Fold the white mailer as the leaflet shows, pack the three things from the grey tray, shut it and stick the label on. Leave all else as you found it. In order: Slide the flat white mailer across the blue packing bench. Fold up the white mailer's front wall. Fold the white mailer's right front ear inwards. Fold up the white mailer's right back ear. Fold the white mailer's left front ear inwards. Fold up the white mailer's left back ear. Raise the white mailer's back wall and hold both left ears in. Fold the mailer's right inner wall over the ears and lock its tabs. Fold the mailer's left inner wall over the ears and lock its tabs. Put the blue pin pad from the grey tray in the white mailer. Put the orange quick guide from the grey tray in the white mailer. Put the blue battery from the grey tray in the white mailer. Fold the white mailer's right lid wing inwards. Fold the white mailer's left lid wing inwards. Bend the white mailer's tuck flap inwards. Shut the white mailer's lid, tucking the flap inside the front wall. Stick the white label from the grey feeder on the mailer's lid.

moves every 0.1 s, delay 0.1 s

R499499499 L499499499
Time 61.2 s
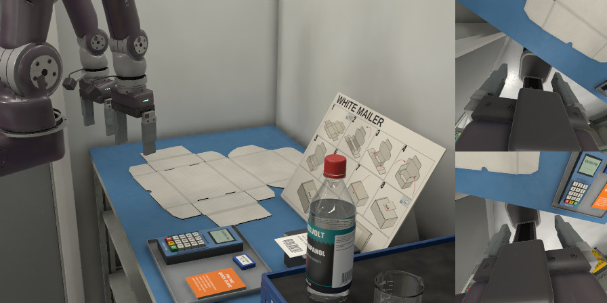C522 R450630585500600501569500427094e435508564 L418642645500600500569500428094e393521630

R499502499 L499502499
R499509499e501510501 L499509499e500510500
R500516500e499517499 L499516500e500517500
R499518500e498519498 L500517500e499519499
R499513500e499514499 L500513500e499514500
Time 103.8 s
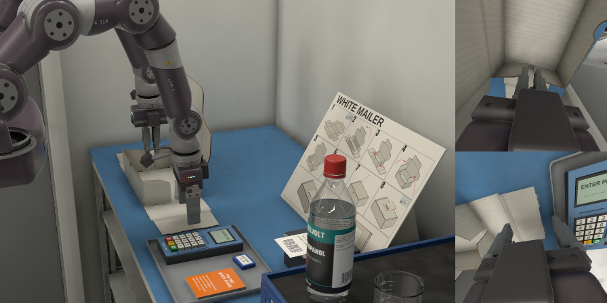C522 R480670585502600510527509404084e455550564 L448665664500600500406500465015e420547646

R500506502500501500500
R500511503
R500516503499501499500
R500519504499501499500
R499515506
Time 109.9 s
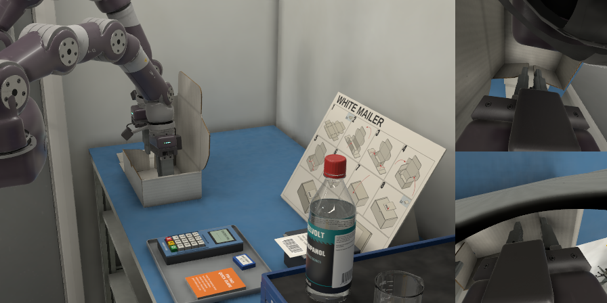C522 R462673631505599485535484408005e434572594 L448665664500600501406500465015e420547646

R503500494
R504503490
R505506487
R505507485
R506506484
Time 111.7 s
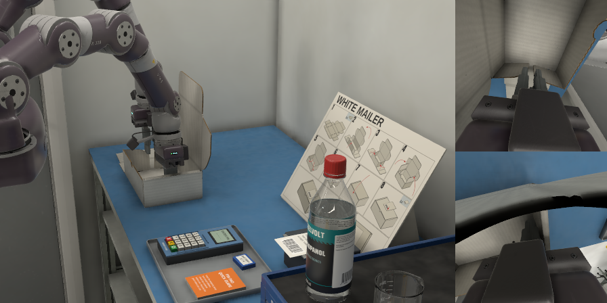C522 R467676620505599486535485407000e439567590 L448665664500600501406501465015e420547646

R499504500500500500500
R497496505502500501500
R495484509504500501500
R497467509506500502500
R499459504508500503500
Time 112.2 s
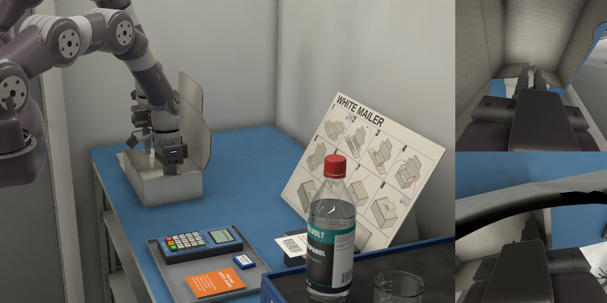C522 R465672622504599490535489407000e438561589 L448665664500600501406500465015e420547646

R502464495508500503500
R504475487505500503500
R505491487502501502500
R504503490
R502508494500500501500
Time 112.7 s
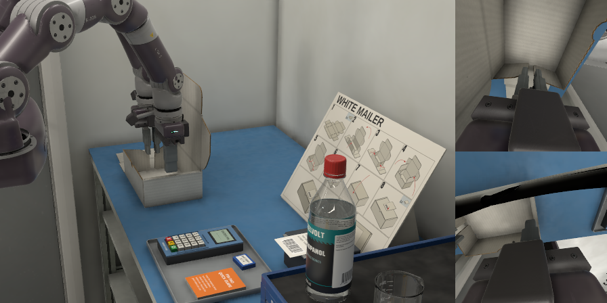C522 R467659618500600500534500406000e440550582 L448666664500600501406500465015e420547646

R501506498
R501506499
hold
R501506499499500500500
hold
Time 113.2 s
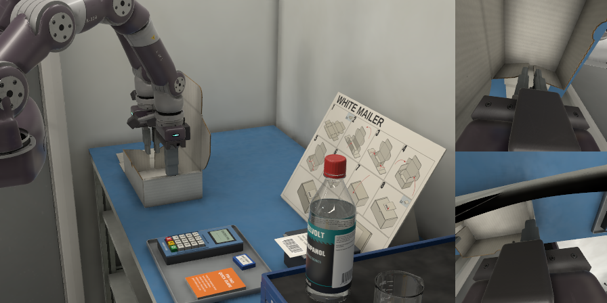C522 R467660618500600501535500406000e441550582 L448666664501600501406501465015e420547646

hold
R501508499
R501510499
R501511499
R501512499
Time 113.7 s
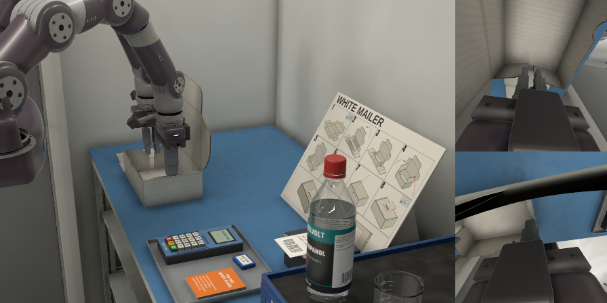C522 R467660618500600500535500406000e441550582 L448665664501600501406501465015e420547646

R501513499
hold
hold
L498505502
R501512498 L497500505
L495493508499499501500
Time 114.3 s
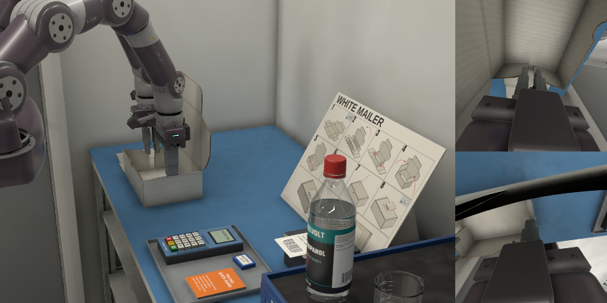C522 R467660618500600500535500406000e441551582 L448665664501600501406501465015e419547647

L494487511499495501500
L493485515499484500500
L490489518498473500500
L487494521497464500500
L486498523497459501500
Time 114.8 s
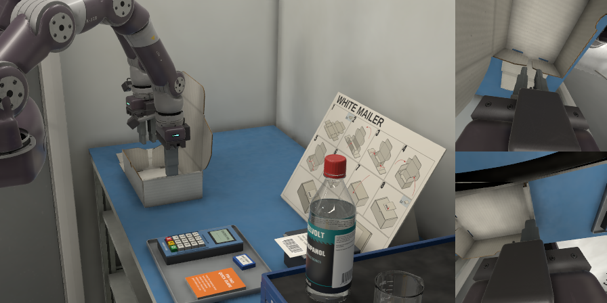C522 R467660618500600500535500406000e441550582 L443659671501600498420500441018e414543652

L487502525497456501500
L489507526497456500500
L492513529498456500500
L495518532498456500500
L496521533498457499500
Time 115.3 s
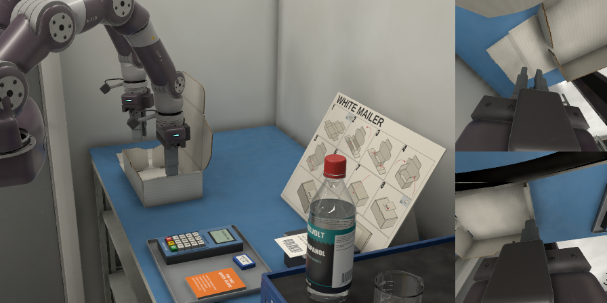C522 R467660618500600500535500406000e441550582 L437663685504600494486495401018e409549662

L497521531499459499500
L498516524499467500500
L499511517500477500500
L500505509500488500500
hold
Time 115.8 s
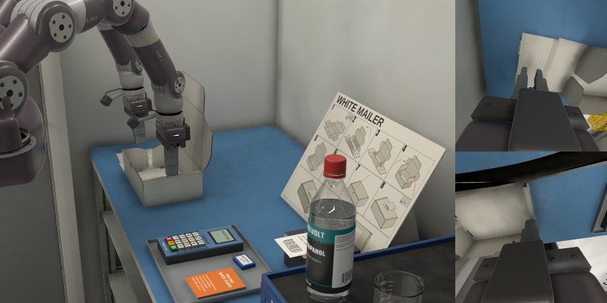C522 R467660618500600500535500406000e441550582 L435671698508600495544492410018e407557670

L501500500
hold
L501500500501500500540
L502501499501500500540
L502503499500500500531
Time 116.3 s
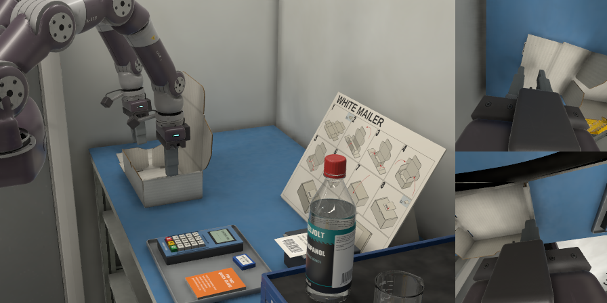C522 R467660618500600500535500406000e441550582 L435671699508600496545492411058e407557670

L501510499500500500500
L501516500
L502518500
L502516499
L503511496501499500500
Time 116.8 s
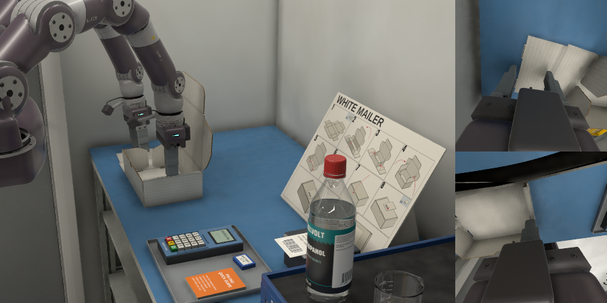C522 R467660618500600500535500406000e441550582 L436679699508600496545492411060e408563671

L503506494
L503503494
L502502495
hold
hold
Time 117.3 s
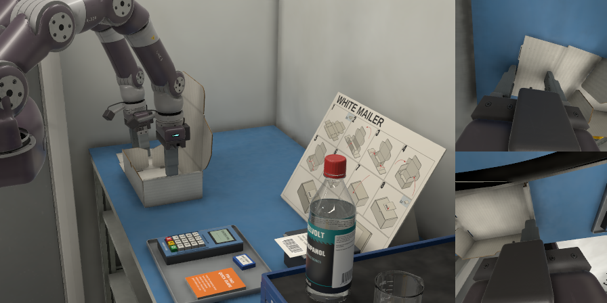C522 R467660618500600500535500406000e441550582 L436680697508600498546494411061e409564670

L502500496
L502499496
L502498496
L502498496
hold
hold
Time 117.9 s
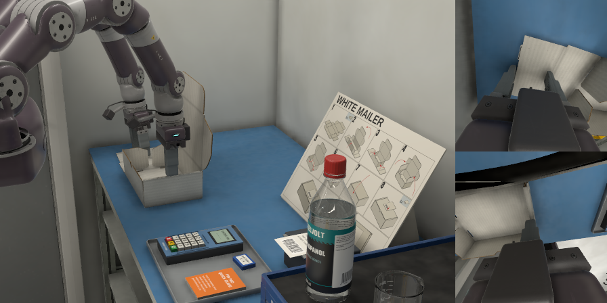C522 R467660618500600500535500406000e441550582 L436679697508600498545494411062e409563670

hold
L502499496498500500500
L502497496496500502500
L502496495493500506500
L502496495489501511500
L501497495487502514500
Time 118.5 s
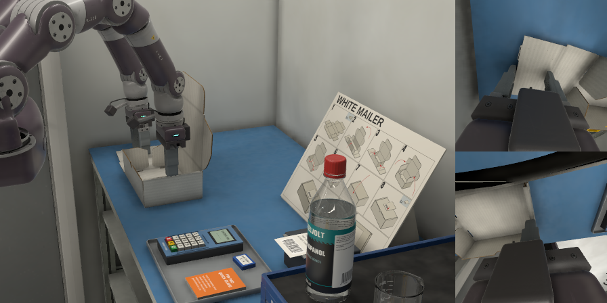C522 R467660618500600500535500406000e441550582 L436678697500599490545491411062e411565670

L501498495487503514500
L500498495490507510500
Re502509502 L499498495493510505500e507508505
L499495494496510499500
L500492494499507494500
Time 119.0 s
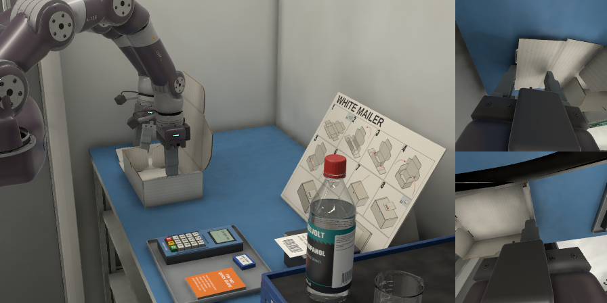C522 R467660618500600500535500406000e441550582 L436676696483596478535484408062e415571673

L503485492501501488500
L505478489501495484500
L506472487500494486500
L507469484499495489500
L508468480497498493500
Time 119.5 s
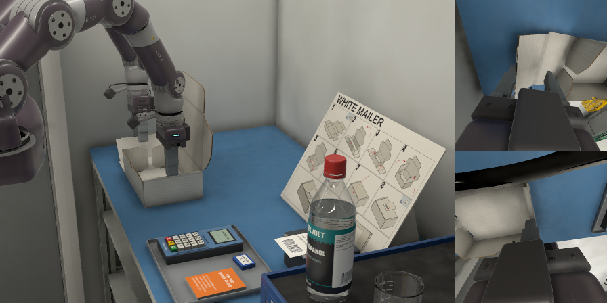C522 R467660618500600500535500406000e441550582 L438664692506598481535480409061e409552670

L509469476495499497500
L511471471493500498500
L514475467491500497500
L515483463490500496500
L516492462490501497500
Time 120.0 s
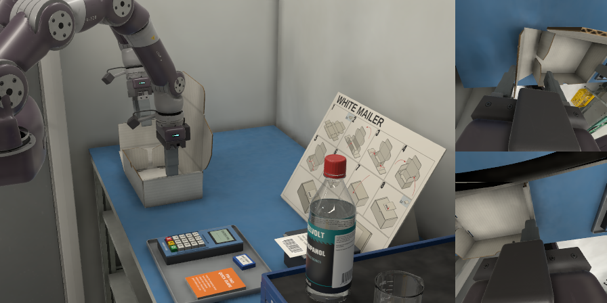C522 R467660618500600500535500406000e441550582 L443651677513595470534467412060e409541663

L516502463
L515509466499500500500
L513512470506499503500
L511512475512500505500
L509514480515500506500
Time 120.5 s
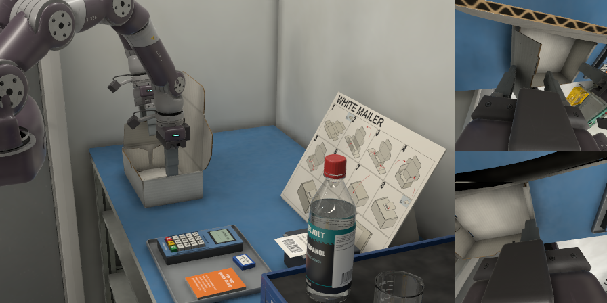C522 R467660618500600500535500406000e441550582 L450655659509597477535475410061e416539653

L508515484517500506500
L506518487516500506500
L506519488514500505500
L506521489510499504500
L506523490508499503500
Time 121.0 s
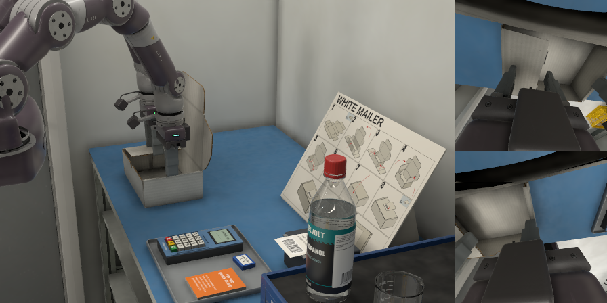C522 R467660618500600500535500406000e441550582 L452663654500600500536500407060e425542641

L504527494509500503500
L503529497510500504500
L502525500508500503500
L501518503505500501500
L500509503502500500500
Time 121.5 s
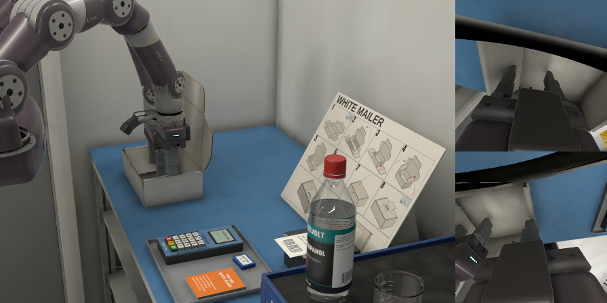C522 R467660617500600500535500406000e441550582 L453674652495599515535516408060e431553635

L500504502
L501501501500500500500
L501501501
hold
L501501501500500500460
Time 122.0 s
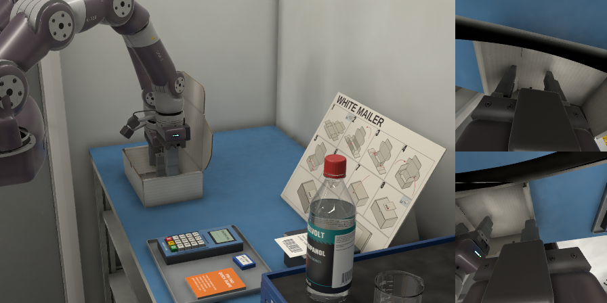C522 R467660618500600500535500406000e441550582 L453675652495599516535516408060e431554635

L500501502500500500460
L500501503500500500460
L499500505499500500479
L498500507
R500512499 L496503511
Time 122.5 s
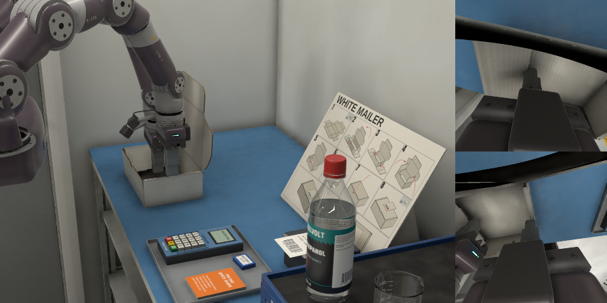C522 R467660617500600500535500406000e441550582 L452675654495599515535516408000e431554636

L495506515
L494507517501499501500
L494505518
L494502516
L495500515
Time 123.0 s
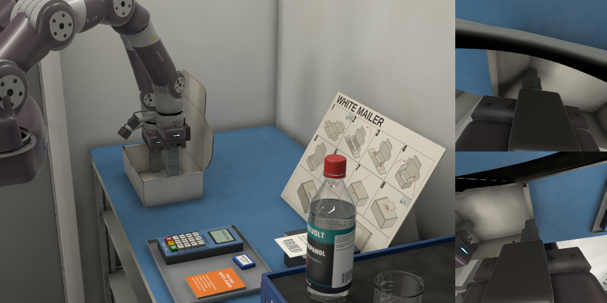C522 R467660617500600500535500406000e440550582 L449678661495599515536516408000e430557642

L496498513
L496497513
L497497511
L499498509
hold
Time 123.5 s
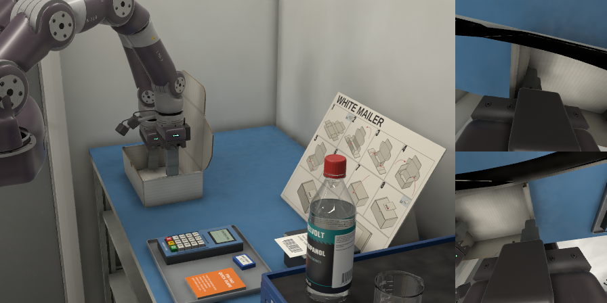C522 R467660618500600500535500406000e440550582 L448678665495599515536516408000e428556645

hold
hold
L500498504
L500498505
hold
L499499506
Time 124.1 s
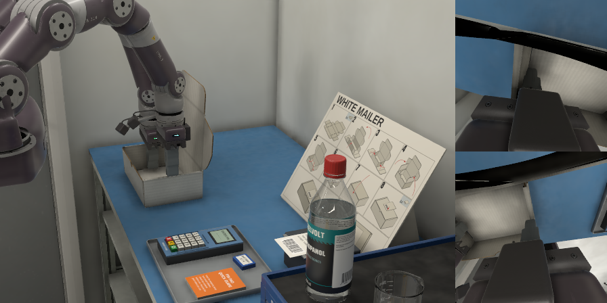C522 R467660617500600500535500406000e440550582 L448677665495599515536516408000e428556645

L499502506
L500504505
L501504502500500500500
L503501497
L504492492498500499500
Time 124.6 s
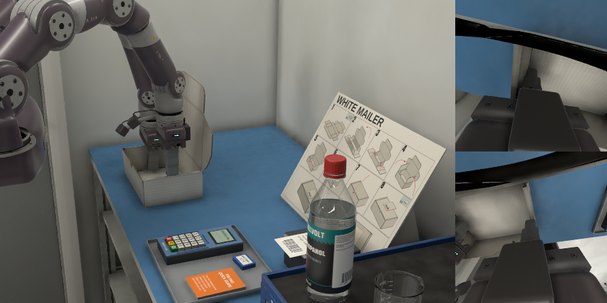C522 R467660618500600500535500406000e441550582 L448678665495599514536515408000e429557645

L506480488496500498500
L505467490493500498500
L502460495491500497500
L498464505492500497500
L495475513494500498500
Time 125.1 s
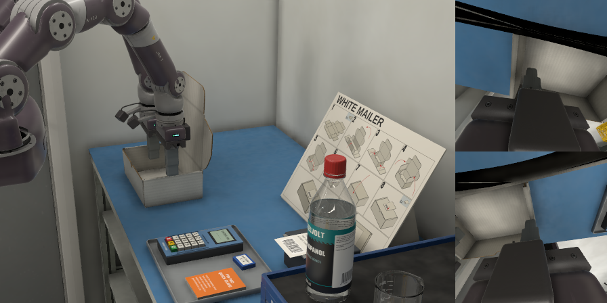C522 R467660618500600500535500406000e440551582 L449664662499600505536505407000e424542646

L495491514
L497504511
L499508506
L500507502
hold
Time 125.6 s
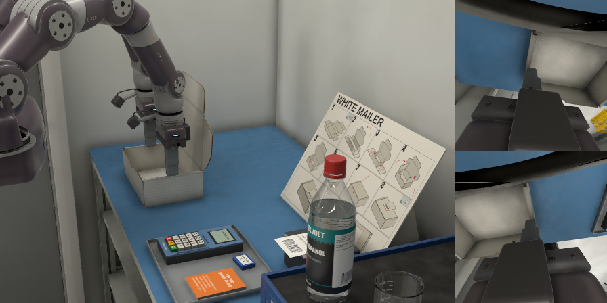C522 R467660618500600500535500406000e441551582 L447662666500600501536501407000e422542650

hold
L500506501
L500507501
L500509501
L500511501
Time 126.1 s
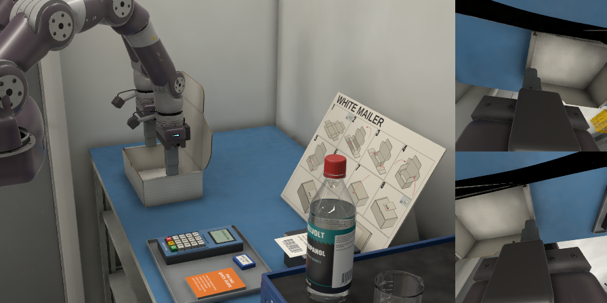C522 R467660618501600501535500406000e441551582 L447662666500600501536501407000e422542650

L500511501
L500513502
hold
hold
hold
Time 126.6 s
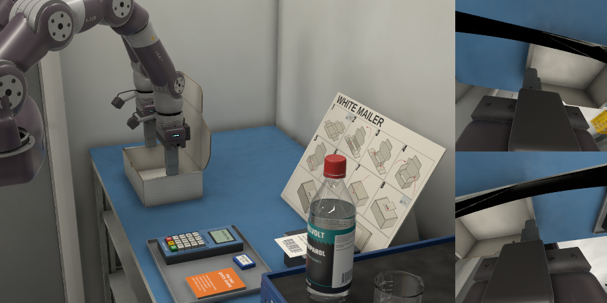C522 R467660618501600501535501406000e441551582 L447662666500600502536501407000e422543650

hold
R500507498499500501540 L500507501
R500501496499500501540 L499501503
R501492487498500500540 L494489509
R503482479500500499540 L489477515
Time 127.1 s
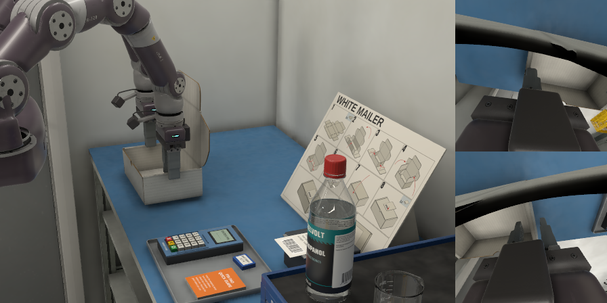C522 R468660616500600500535500406042e441549581 L447661668500600501536501407000e420541650

R503481462500500500540 L485472517
R504488447500500500523 L484478515
R511498440 L490488510
R517506439
R520511439
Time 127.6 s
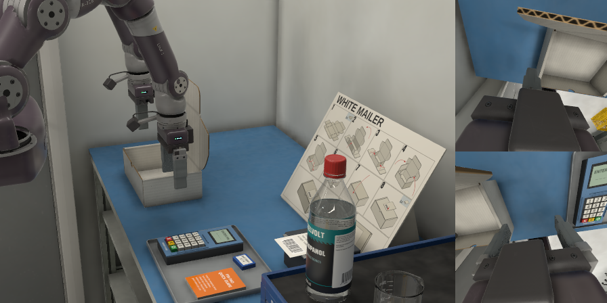C522 R472655591500600501534500406094e446538567 L441652675500600501536501407000e414534652

R520512438
R520512439 L499500498500500500500
R518511442
R515509453
R511507467
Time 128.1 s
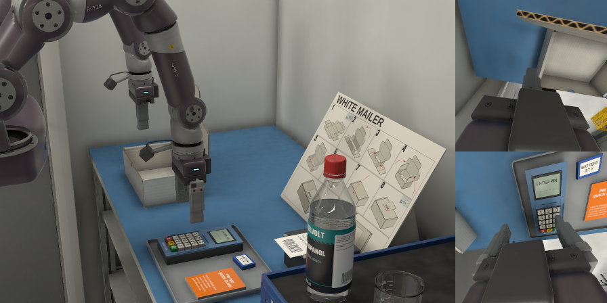C522 R482661562500600500534500406094e457540550 L441652675500600501536501407000e414534653

R506504483499500500500
hold
hold
hold
hold
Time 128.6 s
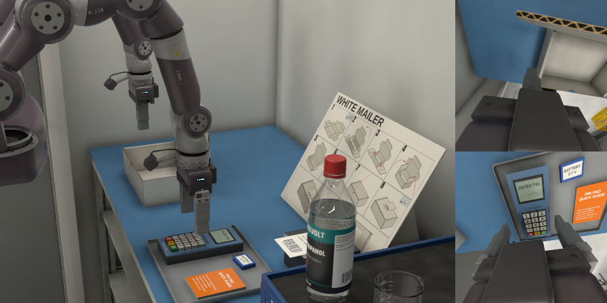C522 R484662557500600500534500406094e458541548 L441652675500600501536501407000e414534653

hold
R499500499 L499499499
Re505498500 L498498499
R499499498
hold
hold
